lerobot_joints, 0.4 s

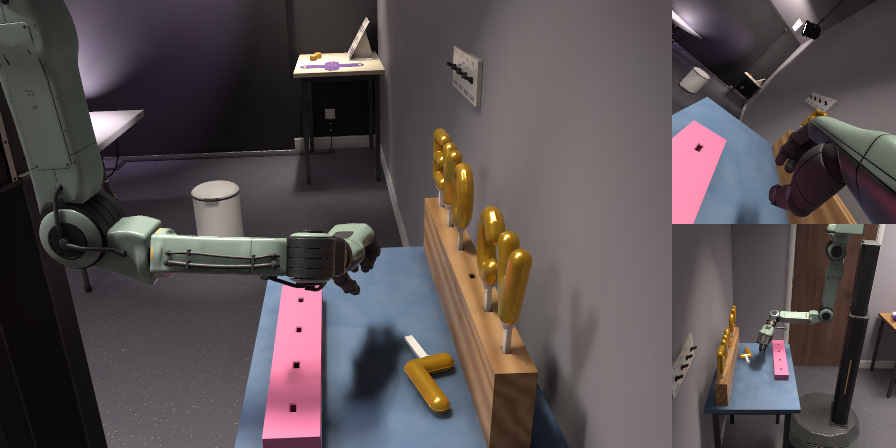R joints -11 -4 93 65 -75 -93, 431 282 133, 13 48 -87, -3 88 48, 30, tips 19 32 149, 31 81 150, 8 81 150, -13 48 80. Torso joints 775. Base. Camera 701 -693 670, -27 88 -39, 96 28 -4
{"j1.pos": -10.6, "j2.pos": -4.1, "j3.pos": 92.9, "j4.pos": 65.4, "j5.pos": -74.7, "j6.pos": -92.7, "grip.pos": 26, "thumb_x.pos": 19.3, "thumb_y.pos": 31.9, "thumb_z.pos": 148.8, "index_x.pos": 30.7, "index_y.pos": 80.9, "index_z.pos": 150.0, "middle_x.pos": 8.3, "middle_y.pos": 80.9, "middle_z.pos": 150.2, "ring_x.pos": -13.3, "ring_y.pos": 48.2, "ring_z.pos": 80.0, "t1.pos": 774.9, "forward.pos": 0.0, "left.pos": 0.0, "turn_left.pos": 0.0}

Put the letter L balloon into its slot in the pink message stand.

{"j1.pos": -8.8, "j2.pos": -1.7, "j3.pos": 88.8, "j4.pos": 56.5, "j5.pos": -62.9, "j6.pos": -68.4, "grip.pos": 26, "thumb_x.pos": 19.4, "thumb_y.pos": 32.2, "thumb_z.pos": 148.8, "index_x.pos": 30.8, "index_y.pos": 80.4, "index_z.pos": 150.2, "middle_x.pos": 8.3, "middle_y.pos": 80.4, "middle_z.pos": 150.0, "ring_x.pos": -13.2, "ring_y.pos": 48.2, "ring_z.pos": 80.3, "t1.pos": 774.9, "forward.pos": 0.1, "left.pos": 0.0, "turn_left.pos": 0.0}
